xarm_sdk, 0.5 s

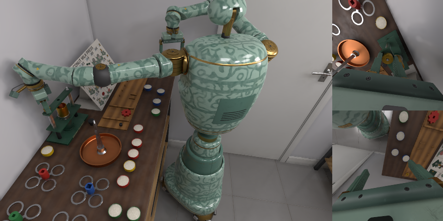R 313 161 314, 0 -1 -100, 0 100 -1, 110. L 84 821 221, 0 -4 -100, 94 35 -1, 30. Base. Camera -765 526 892, 71 -23 -67, -28 -96 4
right.set_servo_cartesian([313.0, 160.9, 313.6, -179.5, -0.2, 179.9])
right.set_gripper_position(850)
left.set_servo_cartesian([84.4, 820.7, 220.5, -179.2, 2.2, 110.8])
left.set_gripper_position(228)
base.move(0.0, 0.0, 0.0)

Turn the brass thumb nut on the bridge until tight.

right.set_servo_cartesian([313.1, 160.5, 313.7, -179.6, -0.2, 179.9])
left.set_servo_cartesian([83.9, 820.8, 220.9, -179.2, 2.3, 110.6])
left.set_gripper_position(345)
base.move(0.1, -0.1, 0.0)
